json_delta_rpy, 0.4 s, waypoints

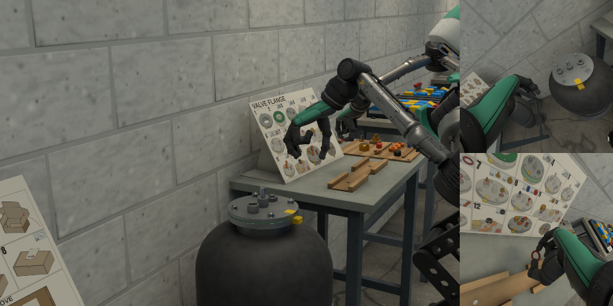R 480 -215 109, 0 0 -100, 77 -64 0, 11, tips 18 29 107, 18 63 108, 7 45 63, -10 43 56, -22 41 51. L 339 399 231, 0 -1 -100, -99 -17 1, 44, tips 15 -17 125, 24 -76 125, 6 -77 125, -10 -40 66, -22 -39 60. Base. Camera -172 1547 567, 52 -81 -26, -85 -53 -3

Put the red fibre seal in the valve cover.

{"right": {"position": {"x": -0.8, "y": -0.2, "z": 0.0}, "grip": 0.00, "thumb": {"thumb_x": -0.1, "thumb_y": 3.9, "thumb_z": -2.2}, "index": {"index_x": 1.1, "index_y": -5.3, "index_z": -2.0}, "middle": {"middle_x": 0.0, "middle_y": 0.1, "middle_z": 0.0}, "ring": {"ring_x": -0.2, "ring_y": -0.5, "ring_z": 0.6}, "little": {"little_x": 0.4, "little_y": 0.0, "little_z": -0.1}}, "left": {"position": {"x": -0.6, "y": -0.9, "z": -0.6}, "rotation": {"roll": -0.1, "pitch": -0.1, "yaw": -0.1}, "thumb": {"thumb_x": 0.1, "thumb_y": -0.1, "thumb_z": 0.0}, "ring": {"ring_x": 0.0, "ring_y": 0.0, "ring_z": 0.1}, "little": {"little_x": 0.3, "little_y": 0.0, "little_z": -0.6}}, "base": {"forward": 4.6, "left": 111.2, "turn_left": 4.3}}
